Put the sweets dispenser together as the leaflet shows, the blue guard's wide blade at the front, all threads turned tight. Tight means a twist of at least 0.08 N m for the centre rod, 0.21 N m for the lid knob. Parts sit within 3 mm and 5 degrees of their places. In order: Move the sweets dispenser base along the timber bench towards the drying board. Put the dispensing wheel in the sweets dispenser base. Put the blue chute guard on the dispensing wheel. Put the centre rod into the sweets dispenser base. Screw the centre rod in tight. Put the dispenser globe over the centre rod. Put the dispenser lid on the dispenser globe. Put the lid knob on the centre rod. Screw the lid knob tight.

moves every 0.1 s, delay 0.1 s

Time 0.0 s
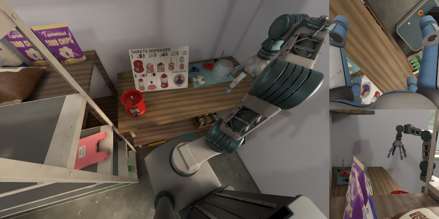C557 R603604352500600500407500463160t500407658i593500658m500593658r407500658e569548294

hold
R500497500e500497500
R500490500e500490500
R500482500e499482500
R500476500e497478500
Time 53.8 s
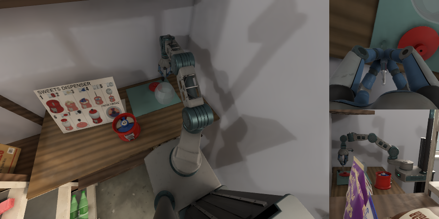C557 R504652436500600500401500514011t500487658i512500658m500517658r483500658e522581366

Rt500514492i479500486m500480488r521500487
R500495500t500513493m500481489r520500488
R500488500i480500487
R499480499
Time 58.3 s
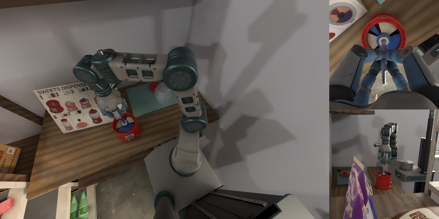C557 R440622323500600499544499410008t500488656i511500657m500515656r484500657e511552314

hold
R499500498500523500500t500514492i477499485m499479487r524499485
R499500497500547500500t500516491i473499482m499475484r528499482
R499500497501557500500t500517490i472499481m499474483r528499481
R499500497501558500500i472499481m499474484r528499481
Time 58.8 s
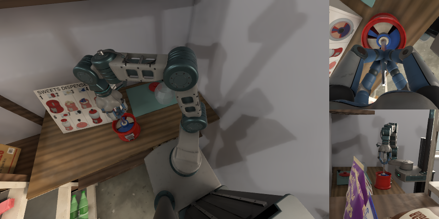C557 R440622323500600500502500400008t500488656i510500657m500515656r485500656e511552314

R498500497500558500500i472499481m499475484r528499481
R498500497500558501500
R498500497500559501500
R497500497500559500500
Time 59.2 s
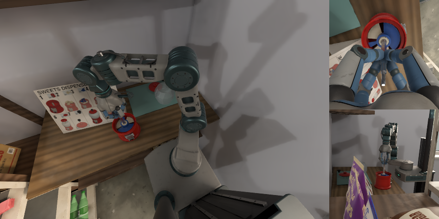C557 R440622322500600500426500433007t500488656i510500657m500515656r484500656e512551314

R497500498499558500500e496504500
R497500498500558500500
R497500498500558501500
R497500499500558500500i473499481m499475484r529499481
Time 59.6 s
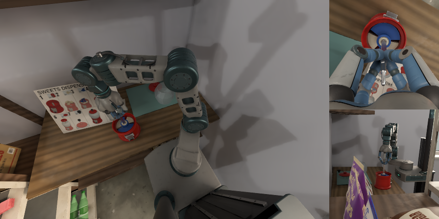C557 R440622321500600501401500513007t500488656i510500657m500515656r484500657e511552314

R497500499500558501500i473499481m499475484r529499481
R497500499500558501500i473499481m499475484r529499481
R497500500499558501500i473499481m499475484r529499481
R497500500499558500500i473499481m499475484r529499481e498505500
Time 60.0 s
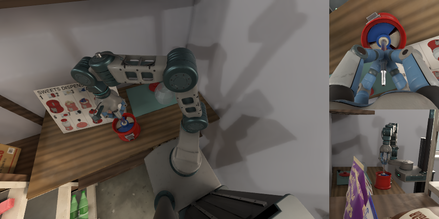C557 R439622321500600501445499583007t500488656i510500657m500515656r484500657e511552314

R498500500500558500500i473499481m499475484r529499481
R498500500500558500500i473499481m498475484r529499480
R498500500500557501500i473499481m498475484r529499481
R499500500500557501500i473499481m498475484r529499481
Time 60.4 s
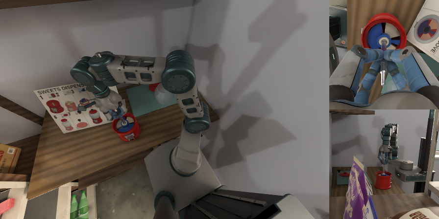C557 R439623322501600500527500596007t500489656i510500657m500515656r484500657e510553314

R499500500500558500500i473499481m498475484r529499481
R499500500500558500500i473499481m498475484r529499481
R500500500500558500500i473499481m498475484r529499481
R500500500500554501500i473499481m498475484r529499481e501504499
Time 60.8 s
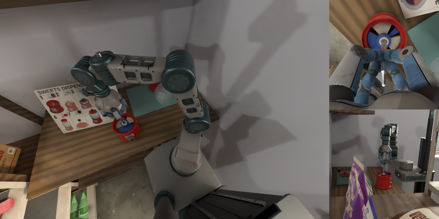C557 R439623323500600500591500542007t500488656i510500657m500515656r484500657e510553314

R500500499500534500500i473499481m498475484r529499481
Ri473499481m498475484r529499481
Ri473499481m498475484r529499481
Ri473499481m498475484r529499481
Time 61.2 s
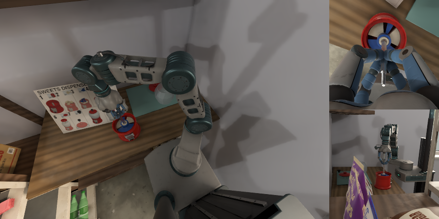C557 R439623323500600500600500503007t500488656i510500657m500515656r484500657e510554314

R500499500500500500500i473498481m498475484r529499480
Rt499516491i473498481m498475484r529498480
Rt499516491i473498481m498475484r529498481
Rt499516491i473498481m498475484r529498481
R500500499t499514492i476499484m498478487r525499484
Rt500506497i490499494m499491495r511499494
R499500498t500499500i501500500m500501500r499500500
Rt500497500i503500500m500503500r497500500
Rt500496500i504500500m500504500r495500500
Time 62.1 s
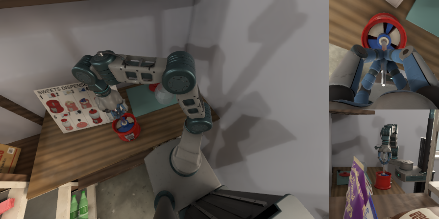C557 R439622323500600500600500502010t500487657i511500657m500516657r483500657e510554314

Rt500492500i511500499m500507500r492500500
Ri511500499m500508500r496500500
Ri507500500m500504501r499500501
R500500500500498500500t500498501m500499501
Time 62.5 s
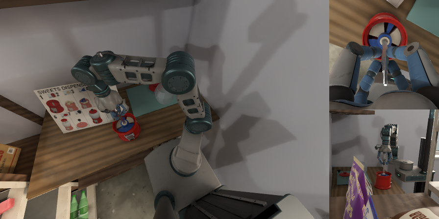C557 R439623322500600500600500503024t500480657i521500657m500523657r477500657e510554314

R500500500500480501500i500500501
R501500499500458501500
R501500499500446501500i499500500
R501500499500443500500
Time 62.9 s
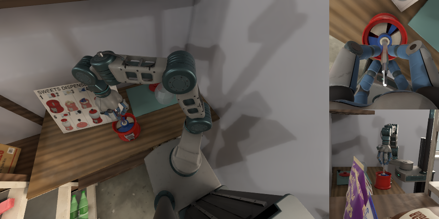C557 R439623322500600500595500532026t500478658i523500658m500523658r478500658e511554314

R501500499500442500500
R500500499500442500500
R500500500500442500500
R500500500500442500500
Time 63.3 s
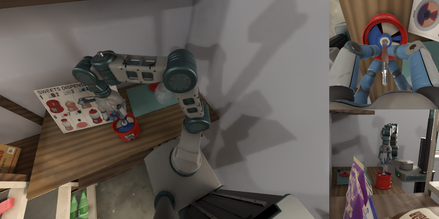C557 R439623322500600500538501593025t500478658i523500658m500522658r478500658e511553314

R500500500500442500500
R500500501500442500500
R500500500500442500500e499503499
R500500500500442500500
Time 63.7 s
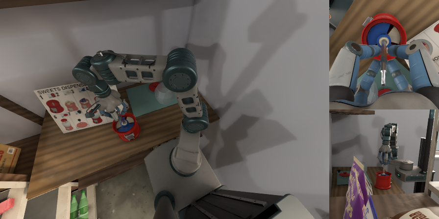C557 R439623322500600499454501589025t500478658i523500658m500522658r478500658e511552314

R501500500500442500500
R499500500500442500500
R499500500500442500500
R500499500500443500500
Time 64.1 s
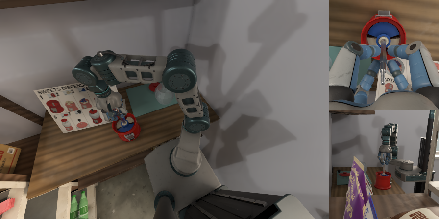C557 R439623322500600499403500523025t500478658i523500658m500522658r478500658e511553314

R501500500500443500500
R500500500500442500500
R500500500501442500500
R500500500501442500500
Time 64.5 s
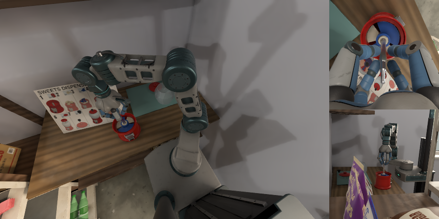C557 R439623322501600499419500442025t500478658i523500658m500522658r478500658e510552314

R500500499500442500500
R500500500500442500500e501502499
R500500500500442500500
R501500500500444500500
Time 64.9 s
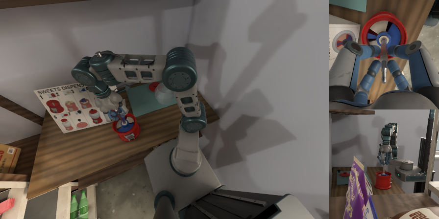C557 R439623322500600500491500400025t500478658i523500658m500522658r478500658e511552314

R500500500500461500500
R500500500500484500500
hold
hold
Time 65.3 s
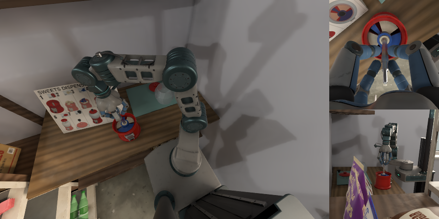C557 R439623322500600500546500411025t500478658i523500658m500522658r478500658e511552314

Rt500504500i496500500m500496500r504500500
Rt500506500i495500500m500495500r506500500
Rt500506500i495500500m500495500r506500500
Rt500506500i495500500m500494500r506500500
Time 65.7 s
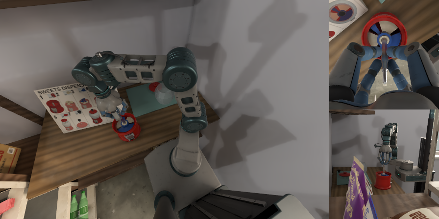C557 R439623322500600500545500411017t500482658i519500658m500519658r482500658e511552314

Rt500506500i495500500m500495500r506500500
Rt500500499i497500500m500494500r506500500
Ri500500499m500499500r506500500
Rt500506497i494500497m500494497r505500497
